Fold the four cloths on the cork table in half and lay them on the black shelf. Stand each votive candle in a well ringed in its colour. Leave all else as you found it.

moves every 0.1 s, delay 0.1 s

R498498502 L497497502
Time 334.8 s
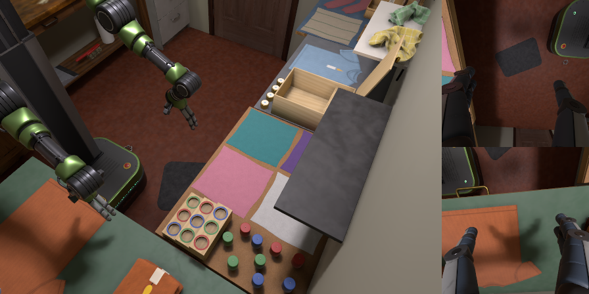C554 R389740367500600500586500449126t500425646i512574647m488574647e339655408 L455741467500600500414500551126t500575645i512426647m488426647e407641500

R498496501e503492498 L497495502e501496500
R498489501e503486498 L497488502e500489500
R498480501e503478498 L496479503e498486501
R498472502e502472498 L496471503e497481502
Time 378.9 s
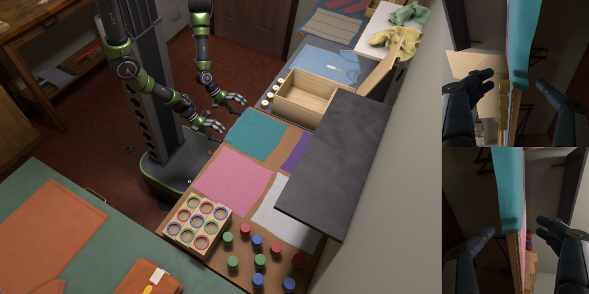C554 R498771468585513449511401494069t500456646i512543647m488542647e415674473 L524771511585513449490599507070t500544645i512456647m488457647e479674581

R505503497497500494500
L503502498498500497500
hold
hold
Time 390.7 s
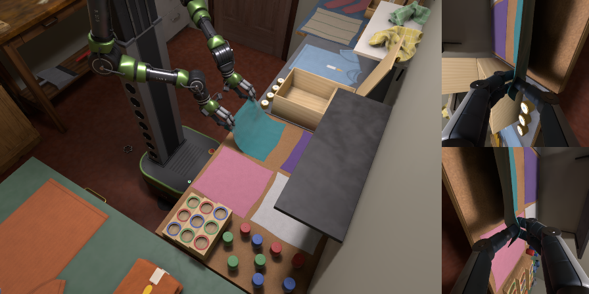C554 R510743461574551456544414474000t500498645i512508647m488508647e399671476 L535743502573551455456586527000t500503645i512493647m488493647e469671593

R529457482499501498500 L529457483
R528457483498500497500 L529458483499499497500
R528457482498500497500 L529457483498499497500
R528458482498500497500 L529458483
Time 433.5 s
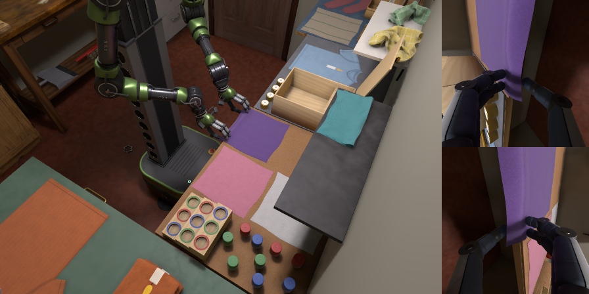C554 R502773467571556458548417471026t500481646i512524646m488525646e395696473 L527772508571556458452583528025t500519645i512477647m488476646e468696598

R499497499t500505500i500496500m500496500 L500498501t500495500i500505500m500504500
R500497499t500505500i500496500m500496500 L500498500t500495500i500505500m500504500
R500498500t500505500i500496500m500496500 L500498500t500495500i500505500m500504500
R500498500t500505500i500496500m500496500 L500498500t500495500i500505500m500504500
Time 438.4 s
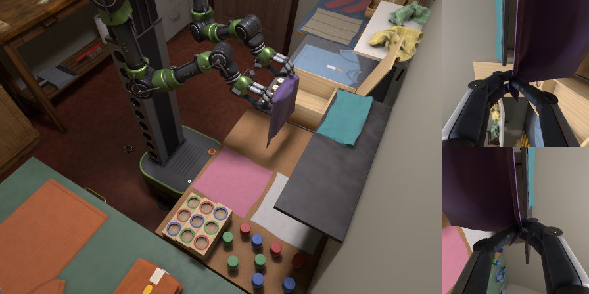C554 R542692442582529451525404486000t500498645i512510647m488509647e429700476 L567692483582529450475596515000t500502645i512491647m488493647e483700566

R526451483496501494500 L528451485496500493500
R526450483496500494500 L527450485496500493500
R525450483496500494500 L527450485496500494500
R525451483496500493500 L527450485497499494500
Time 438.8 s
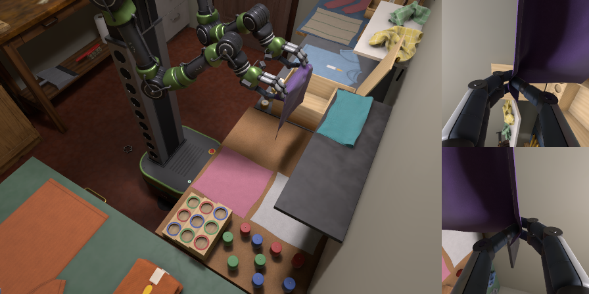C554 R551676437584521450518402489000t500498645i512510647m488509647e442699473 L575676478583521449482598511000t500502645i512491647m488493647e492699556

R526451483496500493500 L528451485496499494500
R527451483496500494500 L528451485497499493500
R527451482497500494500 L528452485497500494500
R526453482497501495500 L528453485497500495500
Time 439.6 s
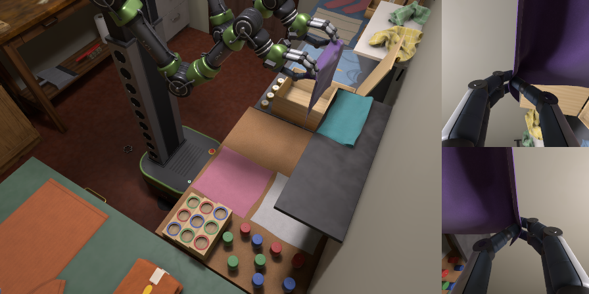C554 R567645427585508449507400496000t500498645i512510647m488508647e468688466 L591645468585509448493600505000t500502645i512492647m488493647e511688537

R517474488 L519474490
R514479490499500499500 L516479492
R512483491 L514483494499500499500
R509488493 L511488496
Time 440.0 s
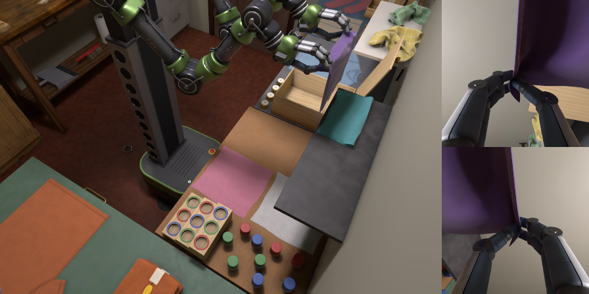C554 R572635424586507449506400497000t500498645i512510647m488508647e477683463 L597636465585507448494600504000t500502645i512492646m488493647e517683531

L508493498
R503497497
hold
hold
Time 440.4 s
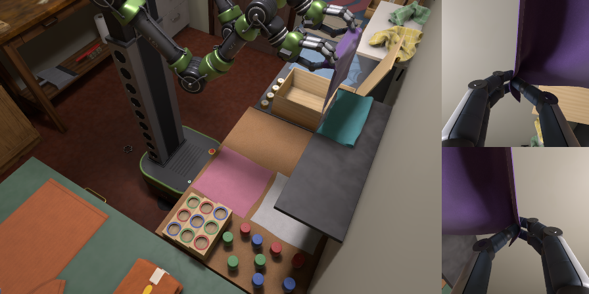C554 R574632423586506449505400497000t500498645i512510647m488508647e479680462 L599632464585506448495600503000t500502645i512492646m488493647e519680529

hold
hold
hold
L503501500
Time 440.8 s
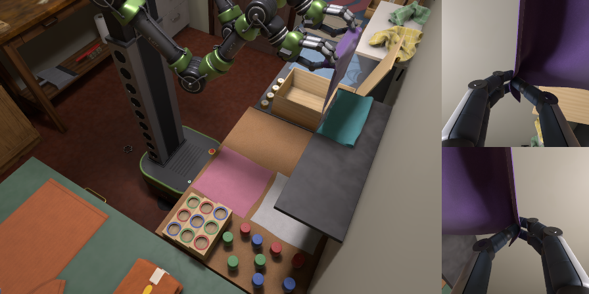C554 R574632423586506449505400497000t500498645i512510647m488508647e480680462 L599632464585506448495600503000t500502645i512492646m488493647e519680529

hold
hold
hold
R503503497 L504503499
R504506496 L506505498
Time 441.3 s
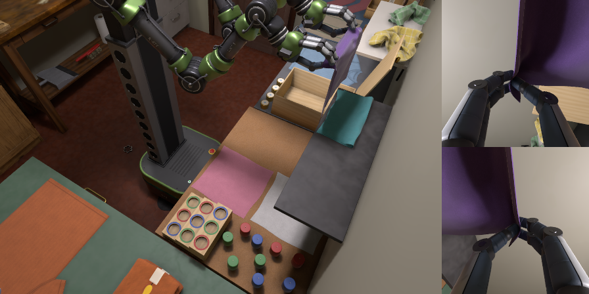C554 R574632423586506449505400497000t500498645i512510647m488508647e480680462 L599632464585506448495600503000t500502645i512492646m488493647e519680529

R507509494 L508509496
R509512493 L510511494501499500500
R511514492501500501500 L512514492501499501500
R513516491 L514515491
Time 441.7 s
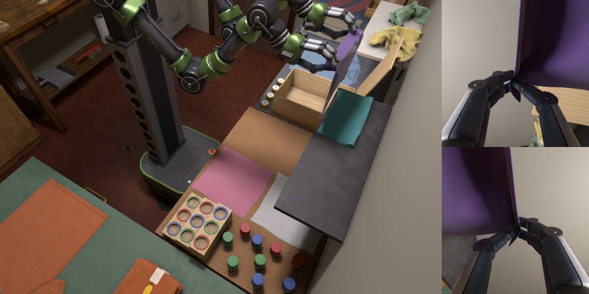C554 R576634422586506449505400497000t500498645i512510647m488508647e479681462 L600634463585506448495600503000t500502645i512492646m488493647e519681529

R516518489501500502500 L517517490501499501500
R518518488 L519518489501499501500
R520518487501500502500 L521518488501499501500
R522518486501500502500 L523517487501500502500
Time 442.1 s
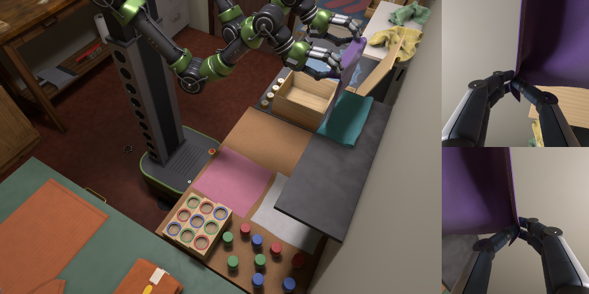C554 R580639419586508449507400496000t500498645i512510647m488508647e479680461 L604639460586508449493600504000t500502645i512492646m488493647e520680529

R523517486501500502500 L524516486501500502500
R523516485501500502500 L524516486502500503500
R522517486502500503500 L523517487
R521518486502500503500 L523518488502500503500
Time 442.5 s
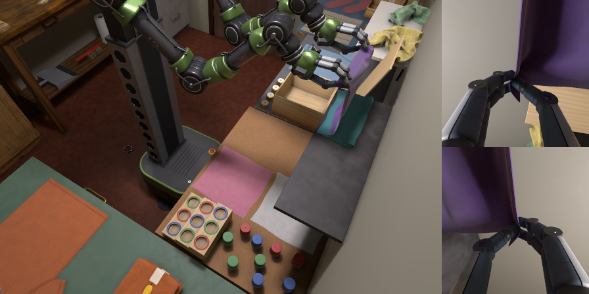C554 R587644415585510449509401495000t500498645i512509647m488508647e481678459 L611644456585511449491599506000t500502645i512492646m488493647e522678528

R521519487502500503500 L522519488502500503500
R520520487502500503500 L522520488502500503500
R520521487502500504500 L521521488502499503500
R520521487502500504500 L521521489502499503500
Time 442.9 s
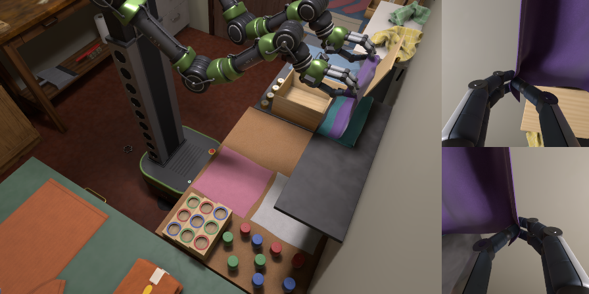C554 R593650412585514449512401493000t500498645i512509647m488508647e484676457 L617650452585515449488599508000t500502645i512492646m488493647e525675526

R520522487502500504500 L521521489502500504500
R520522487502500503500 L521521489502500504500
R519522487502500503500 L521521488502500503500
R519522487502500503500 L521522489502500503500
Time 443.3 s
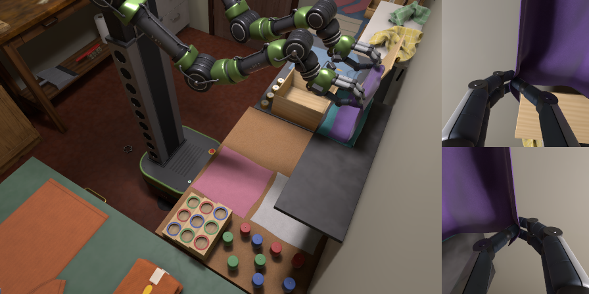C554 R599656408584519450517402490000t500499645i512509647m488508647e487672456 L623656449584519450484598510000t500502645i512492646m488493647e528672525

R519522487502500504500 L521522489502500503500
R520522487502501504500 L521522489502500504500
R520522488502501504500 L521522489502500504500
R520522488502500503500 L520521489502499504500
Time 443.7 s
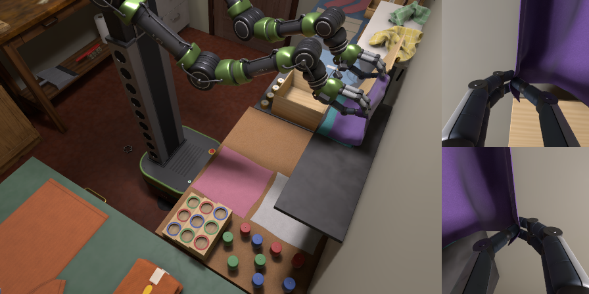C554 R604663405583524450520403488000t500499645i512509647m488508647e490669454 L629663445584523450480597512000t500502645i512492646m488492647e531668523

R518521488502500503500 L519521489502500503500
R517520489502500503500 L518519490502500503500
R515517490 L516517491502500502500
R513515491501500502500 L514515492502500502500
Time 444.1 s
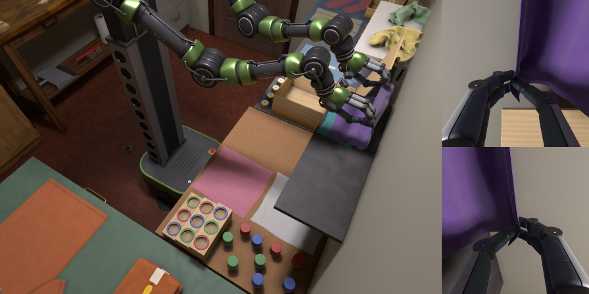C554 R610669402582528450524404486000t500499645i512509647m488508647e493664452 L634669442583528451476596514000t500501645i512492646m488492647e535664521

R511513492501500502500 L512512493
R509510493 L511510494501500501500
R507507495
hold
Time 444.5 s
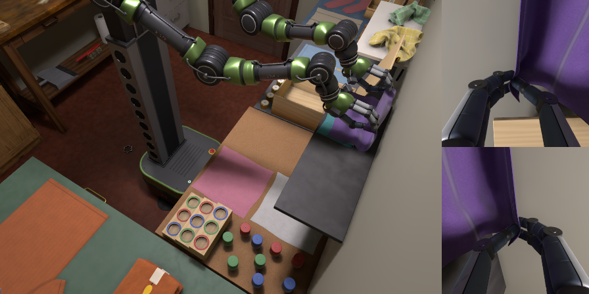C554 R613673400582530451526405485000t500499645i512509647m488508647e496660451 L637673440582530451475595516000t500501645i512492646m488492647e537660519

hold
hold
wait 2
R502502498501500501500 L502503499501500501500
R501503499501500502500 L501504500501500502500
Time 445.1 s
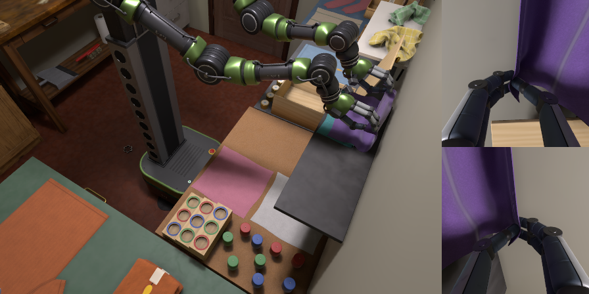C554 R613674400582530451526405485000t500499645i512509647m488508647e496660451 L637674440582530451474595516000t500501645i512492646m488492647e537659519

R499505500502500504500 L498506502502500504500
R496507502503500505500 L496507503503500505500
R494508503504500506500 L494509504504499507500
R492509504504500507500 L493510505504499507500
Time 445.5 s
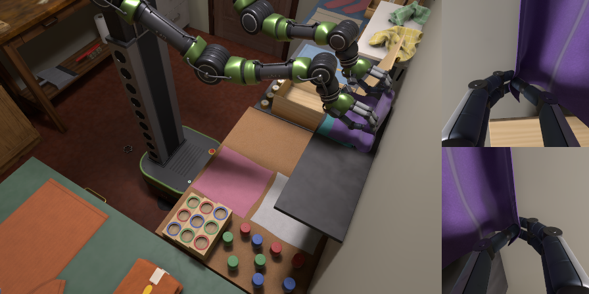C554 R612675400581534451529406483000t500499645i512509647m488508647e496660450 L636675441581534452471594518000t500501645i512492646m488492647e537659519

R491510505505500508500 L491510506504500508500
R491511506505500508500 L491511506505500508500
R490511506505500508500 L490511507505500508500
R490512506505500508500 L490512507505500508500
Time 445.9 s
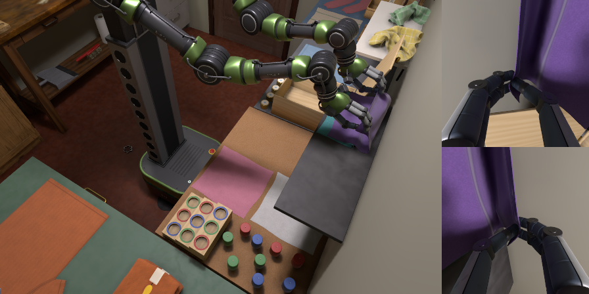C554 R608678402578543454536409478000t500499645i512509647m488508647e496660451 L632678443578542454464591522000t500501645i512492646m488492647e537660519

R489512506505500508500 L489512507505500508500
R488513507505500508500 L488512508505500508500
R487513507505500508500 L487513508505500508500
R486513508504500508500 L487514509505500508500
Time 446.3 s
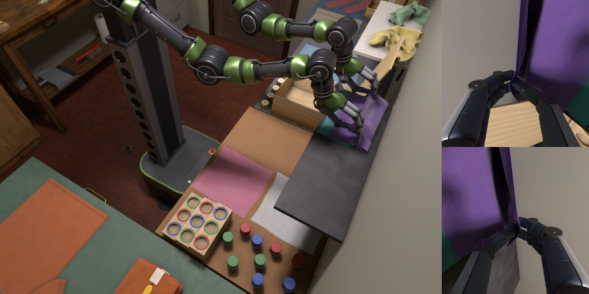C554 R604681405574551456544414473000t500499645i512509647m488509647e495661451 L628681446574551456456586526000t500501645i512492646m488492647e536661520

R486513508504500508500 L487514508504500508500
R487513508504500507500t500524485 L488513508504500507500
R490511506504500506500 L490511507503500506500
R493509504 L493509505503500504500
